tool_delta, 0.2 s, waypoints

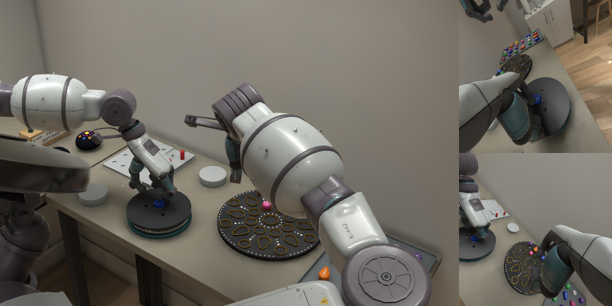R 41 726 1047, 1 100 -1, 26 1 97, 13, tips 24 35 133, 26 82 135, 9 54 93. L -187 906 1196, -10 99 4, -91 -11 39, 16, tips 24 -32 133, 26 -83 135, 9 -54 93. Camera 962, 1 54 84, 100 -2 0

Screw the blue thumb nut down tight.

R500501501500500500501t500500500i500500500m500501500 L499487503499500500502t500501500i498496502m500500500
